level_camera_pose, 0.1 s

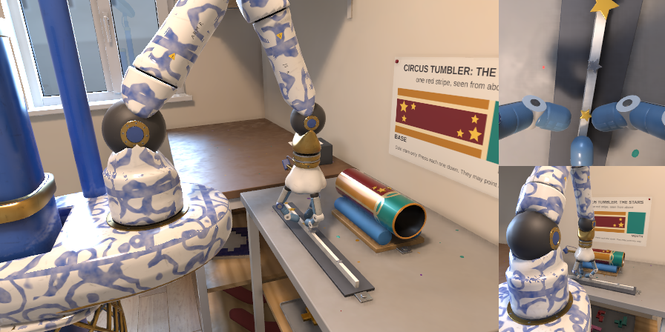R 105 402 752, -3 100 7, 99 4 -12, 20, tips 0 -18 133, 15 9 133, -16 9 133. Base. Camera 429, -2 32 95, 100 6 0
R526600438497600507599504488020t500500500i500500500m500500500 B500500500

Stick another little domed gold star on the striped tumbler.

R527601438497600507599504487020
